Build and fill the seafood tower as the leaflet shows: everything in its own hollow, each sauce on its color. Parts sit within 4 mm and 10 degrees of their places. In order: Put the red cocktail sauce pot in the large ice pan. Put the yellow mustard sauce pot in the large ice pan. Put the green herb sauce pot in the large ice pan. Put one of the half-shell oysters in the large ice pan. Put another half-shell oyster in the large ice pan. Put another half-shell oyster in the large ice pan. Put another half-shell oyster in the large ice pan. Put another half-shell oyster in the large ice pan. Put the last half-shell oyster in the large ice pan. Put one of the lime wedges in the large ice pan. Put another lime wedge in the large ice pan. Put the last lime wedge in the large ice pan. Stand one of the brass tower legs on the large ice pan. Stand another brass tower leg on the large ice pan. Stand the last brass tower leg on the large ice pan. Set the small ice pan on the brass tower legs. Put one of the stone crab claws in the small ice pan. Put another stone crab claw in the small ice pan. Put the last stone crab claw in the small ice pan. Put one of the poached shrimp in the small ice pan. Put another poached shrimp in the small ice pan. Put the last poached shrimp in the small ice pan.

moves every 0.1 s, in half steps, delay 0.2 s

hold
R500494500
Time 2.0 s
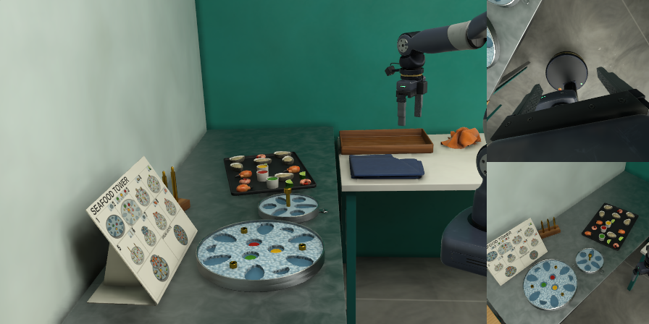C518 R623607653500600500564500577110e661526581

R500482500e500484500
R500474500e500470500
R502476501e499470502
R503490500
hold
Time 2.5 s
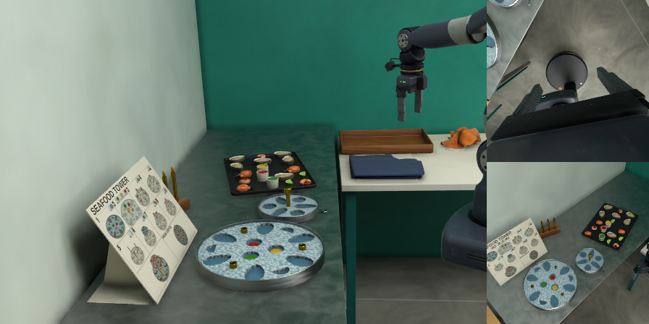C518 R623602653500600500564500577110e661522581

hold
R500498500
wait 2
B503497503
B508492509
B513487515
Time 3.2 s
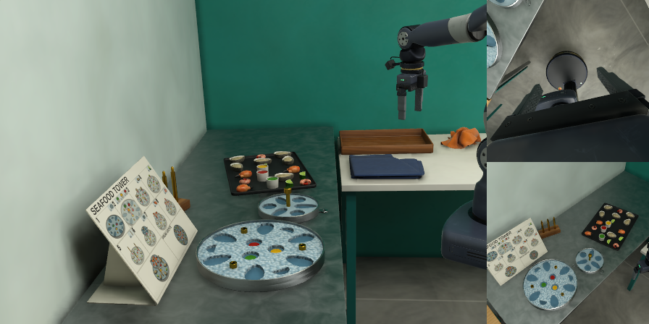C518 R623602653500600500564500577110e661522581

B519482521
B524477526
B530471532
B534467538
B538464542
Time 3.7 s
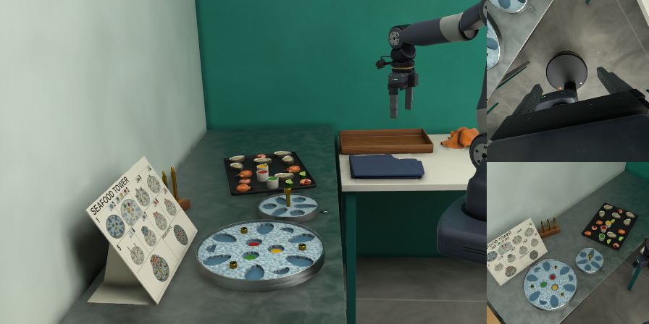C518 R615602662500600500558500582110e658522595

B543460546
B546457549
B548455552
R499500502 B549454554
B552452557
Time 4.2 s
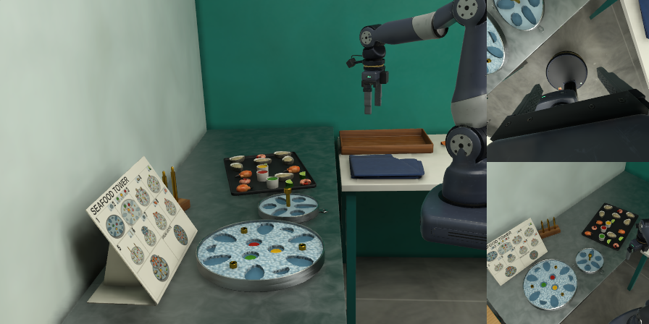C518 R595602681500600500543500590110e648522624

B553452557
B554451557
B552452556
B551453555
B549454553
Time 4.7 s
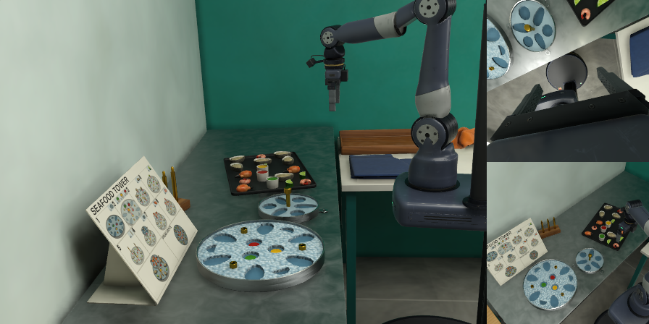C518 R565602700500600500523500597110e629522655

B546457550
B543460547
B541462545
B535467538
B531471534
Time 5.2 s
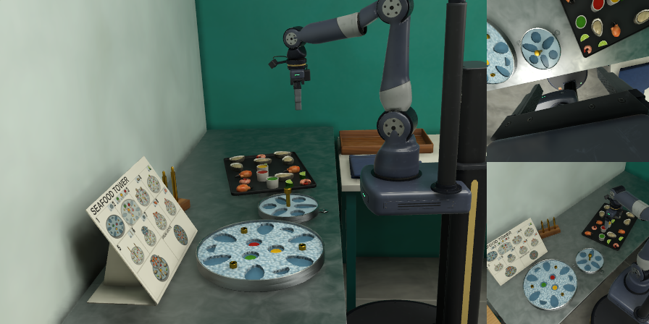C518 R536602711500600500504500600110e608522678

B525475528
B521479523
B515485517
B510491511
hold
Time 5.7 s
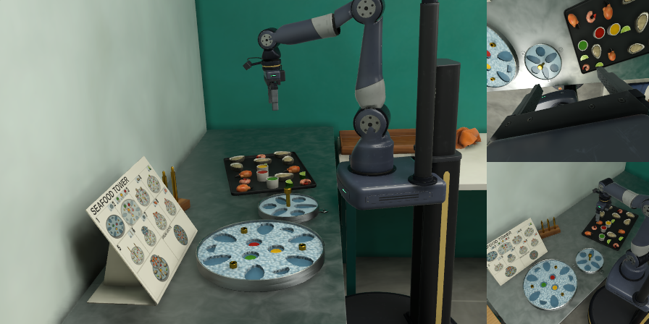C518 R518602714500600500493500600110e595522689

hold
hold
hold
hold
R496500518
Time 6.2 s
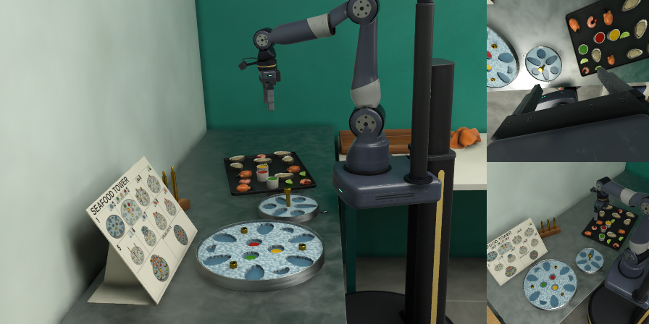C518 R516602714500600500492500600110e594522689

R493504538500500500460
R489528560500500500460
R485558575500500500460
R484582579500500500464
R484596576
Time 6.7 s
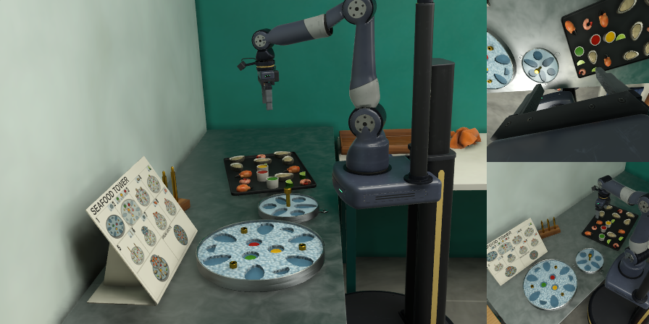C518 R515606724500600500492500600096e586522693

R487602569
R488610564
R490614558
R491612551
R491618547
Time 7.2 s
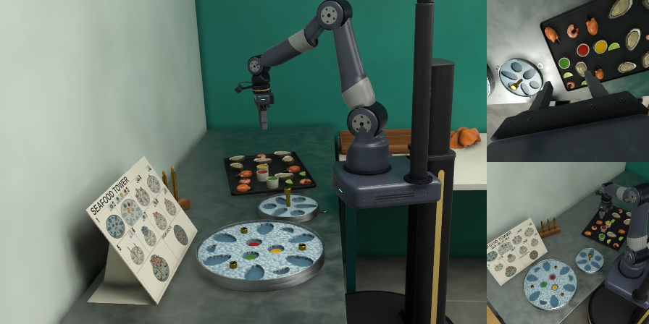C518 R510633743501600499492501600064e568529707

R491620541
R494612533
R496606528
R497580520
R499552512
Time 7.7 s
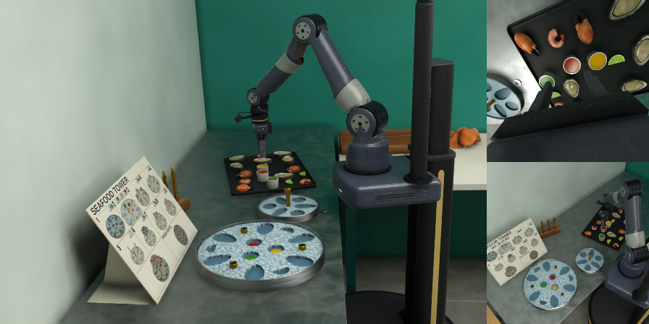C518 R508664754501600499492501600064e550543723

R500522503
R500508500
hold
hold
hold
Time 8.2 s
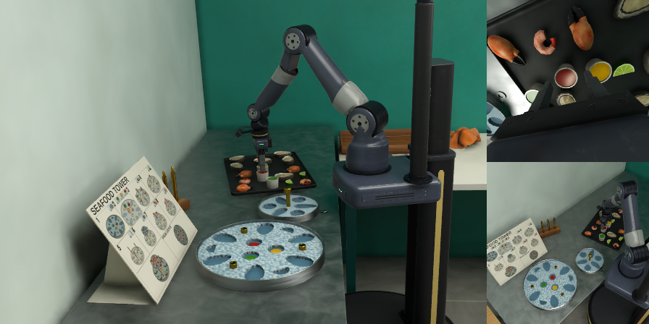C518 R507674756500600500492500600064e547547726

hold
R501498498
R502498497
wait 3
R501518498
R501534496500498500500
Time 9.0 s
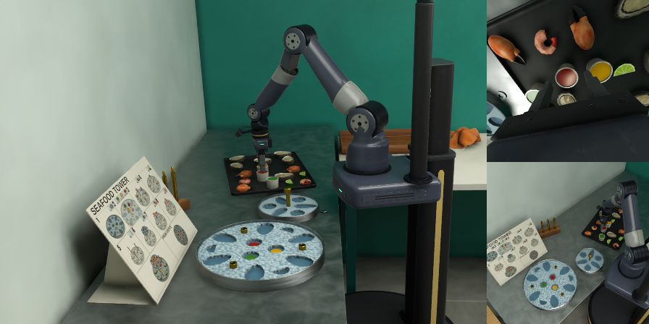C518 R508674756500600500492500600064e547547726

R501534496
R501524498500500500478
R503514500
R503506500
R501502498
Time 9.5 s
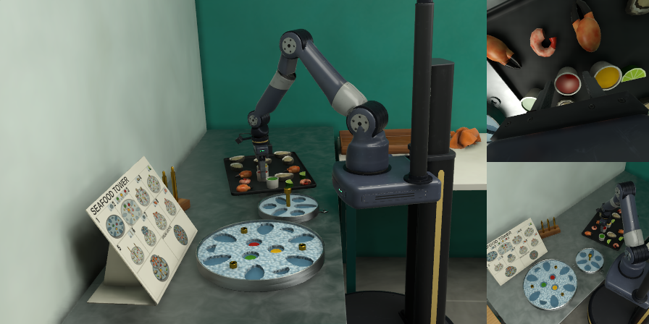C518 R508681755500600500491500600049e543551728

hold
hold
R501486498500500500494
R499468494
R498450473
R496444444
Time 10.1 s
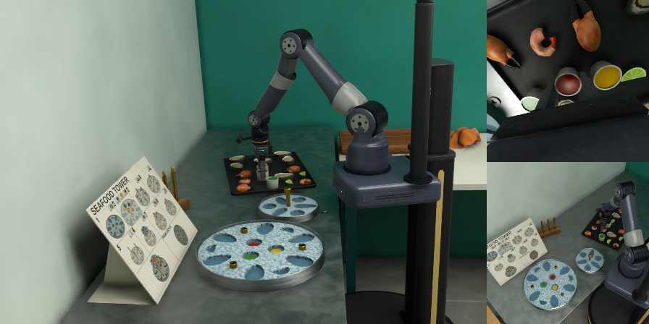C518 R508678755500600500491500600046e545549727

R495450409
R491458384
R492470374
R490480373499500502500
R491484369
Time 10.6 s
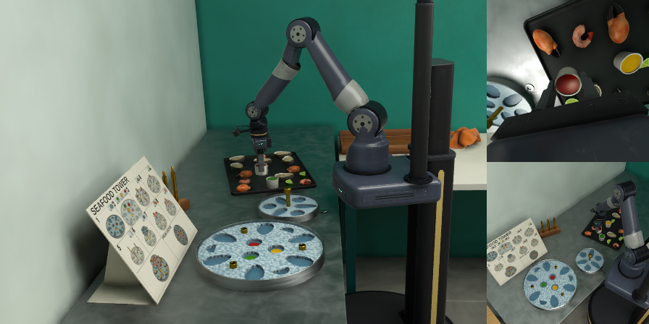C518 R506666730500600501491499600046e549539710

R491488371
R490492370
R490494373
R491496371
R490496370
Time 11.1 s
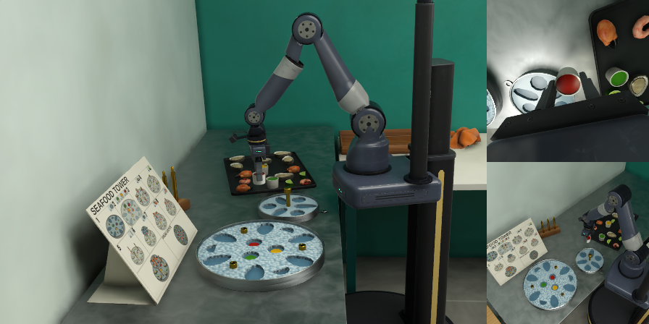C518 R503664695500600501491499600046e550535691

R490500370
R490502370
R488504369
R490504370
R490506370
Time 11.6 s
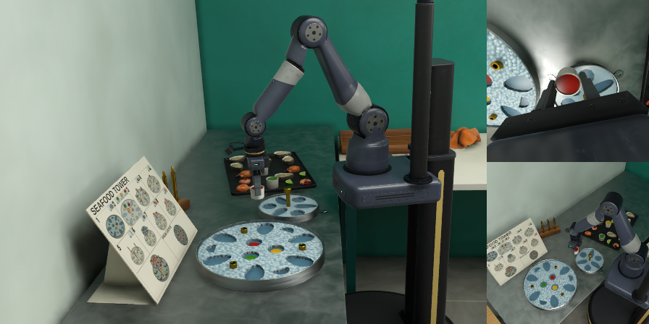C518 R500664660500600501491499600046e549537674

R490508370
R490512370
R489514375
R490516383
R491516394
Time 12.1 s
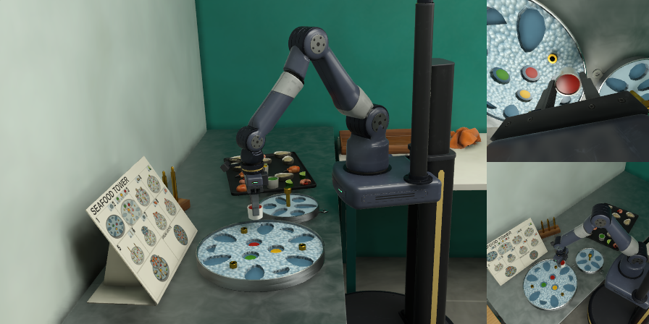C518 R498666626500600501491499600046e546545655

R495512425
R496508456
R498504480
hold
hold
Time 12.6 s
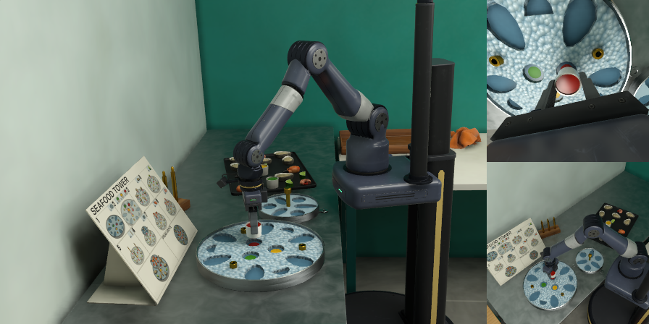C518 R496670607500600501491499600046e544552645

hold
hold
hold
R502498504
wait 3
R500510503
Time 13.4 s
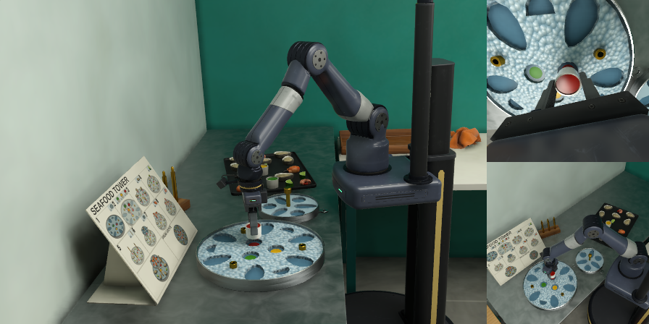C518 R496670608499600500491500600046e544552645

R498522503
R498524503498502499500
R500520503
R502518501
R502514501
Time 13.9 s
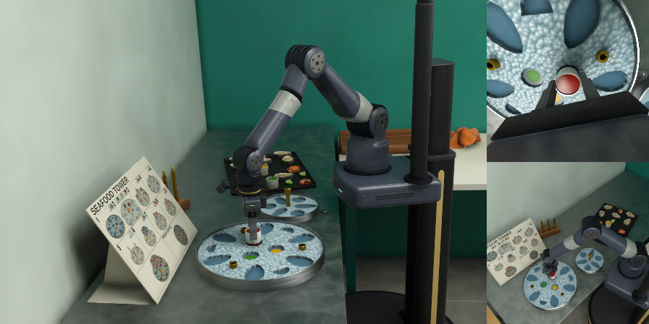C518 R496675608500600500492500600046e542555644

R502506501
R502504504500500500512
hold
hold
hold
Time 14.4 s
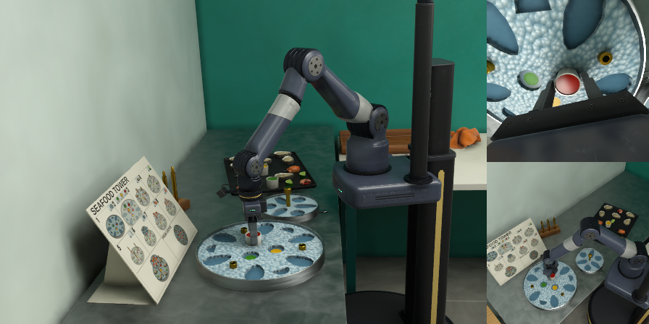C518 R496677608500600500492500600058e541557644

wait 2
R502478501
R501456506
R502432527
R505420555500498500506
R509428589500496500500
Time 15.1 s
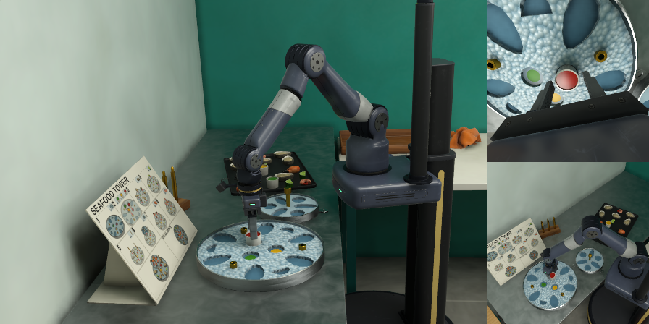C518 R496669610500600500492500600058e544552647

R511448613500496500500
R511468625500496500500
R509476634502494501500
R511486633503494500500
R511492633501494498500
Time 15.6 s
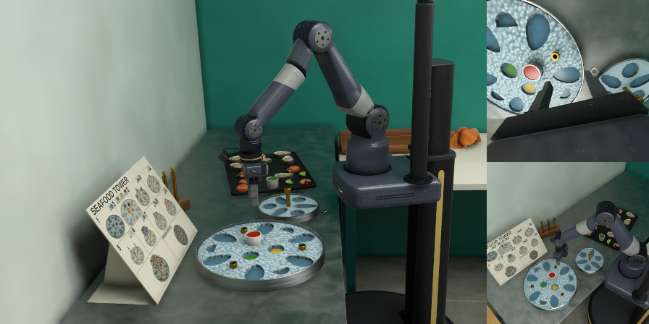C518 R498656640500600499488501599064e551537666

R512498631500494500500
R511500633502492501500
R511504635503492500500
R511506633503494500500
R511508635502494501500
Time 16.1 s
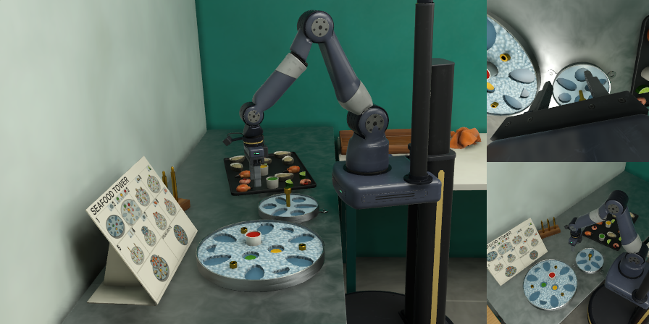C518 R501656675500600499482501598064e555532682

R511510633500492500500
R511514635500492500500
R511516633503494500500
R511518633503494500500
R511520633503492500500
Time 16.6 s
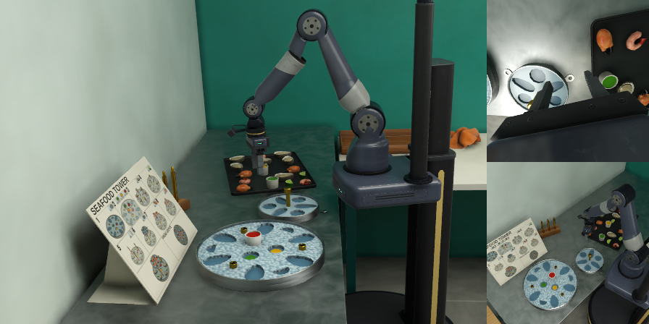C518 R504659711500600499476501597064e554533699

R509522634502492501500
R509524634502494501500
R511528633503494500500
R511532633503494500500
R508534623503494500500
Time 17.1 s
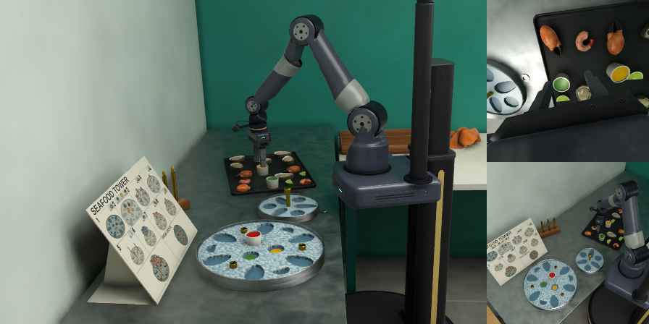C518 R506665746500600499469501595064e551540718

R509536616
R508530585500496500500
R504522554
R500510526
R499502507
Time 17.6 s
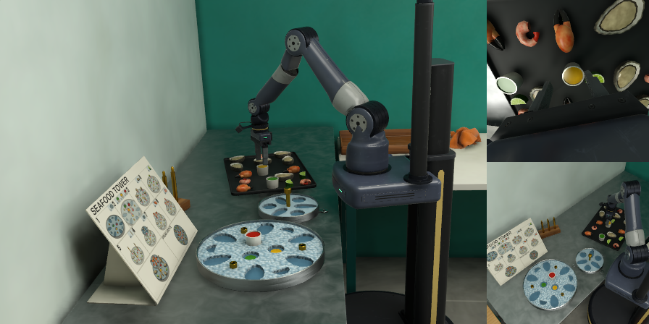C518 R508673772500600499466501594064e549551734

hold
hold
R501500498
hold
R501500496
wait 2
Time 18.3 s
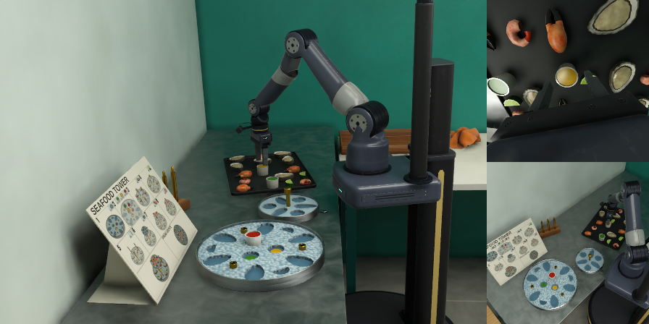C518 R508673773500600499466501594064e548551735

hold
R501520498
R502540497
R501540498
R501524498502498501478
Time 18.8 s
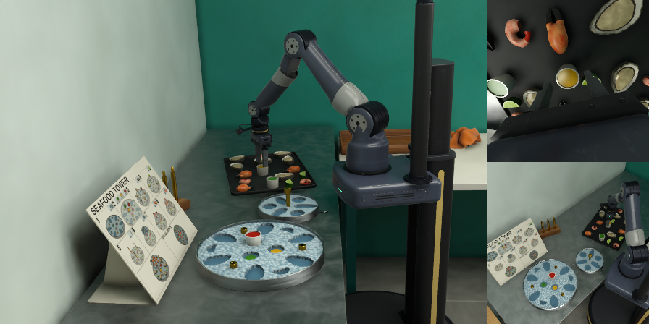C518 R508678772500600499466501594064e547554736

R501512498
R501506498
hold
hold
R500486500
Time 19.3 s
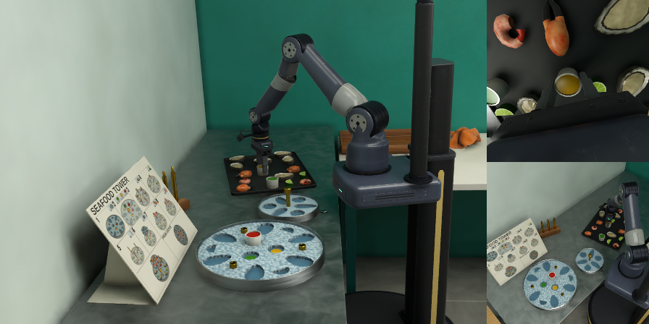C518 R508681772500600500465500594046e546556737

R501470496500500500495
R501458473
R503456444
R502460410
R503468386
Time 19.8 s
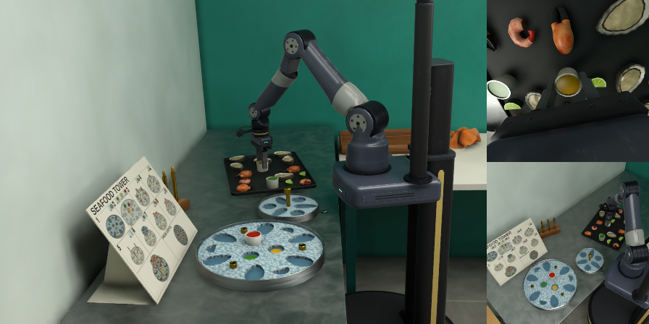C518 R508674766499600500465500594046e548549731

R503474373
R504480371498502499500
R503484370
R504486368
R504488368
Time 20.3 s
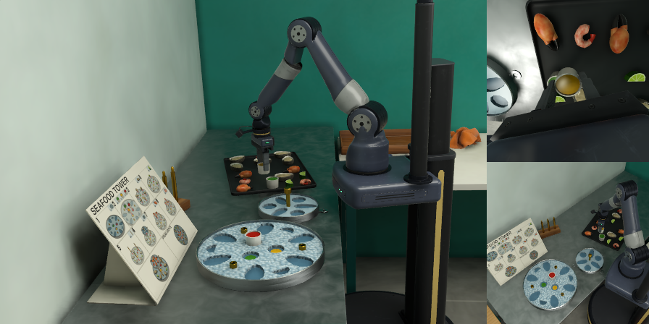C518 R509668734500600500466500594046e550539712

R503488370
R500490370
R503494370
R502494367
R502494367
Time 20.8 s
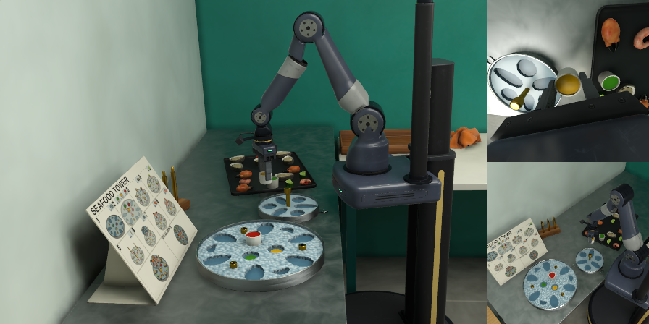C518 R510665698500600501466499594046e552534693

R502496367
R502498367
R502500367
R501500372
R503500370
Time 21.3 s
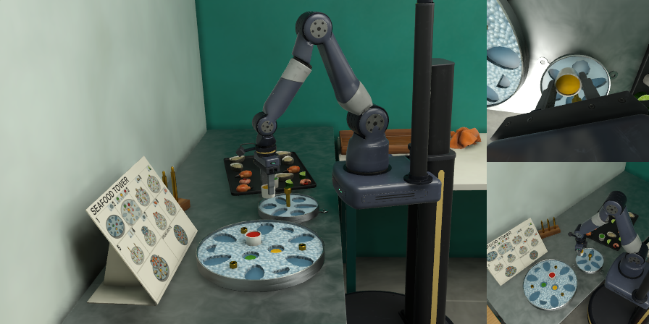C518 R510664663500600501466499594046e553534675

R502502367
R501504369
R501506372
R501508372
R501510372
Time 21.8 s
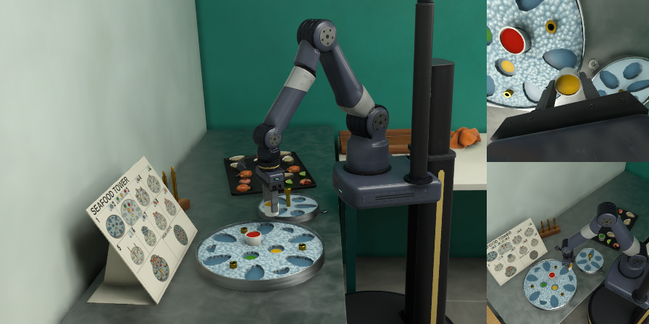C518 R511665628500600501466499594046e553540657

R501512382
R501512394
R501510424
R500508454
R499502479
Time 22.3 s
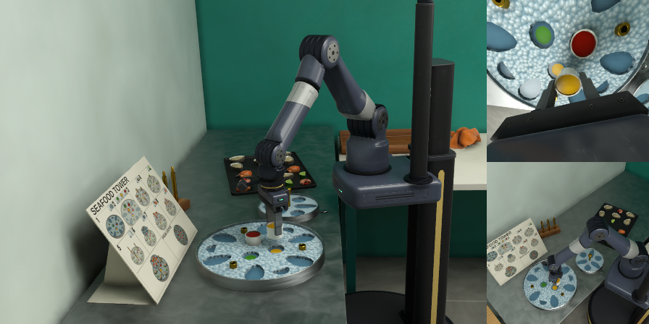C518 R511669598500600501466499594046e552550640

R501500493500502500500
R502498501
hold
hold
hold
R500496503
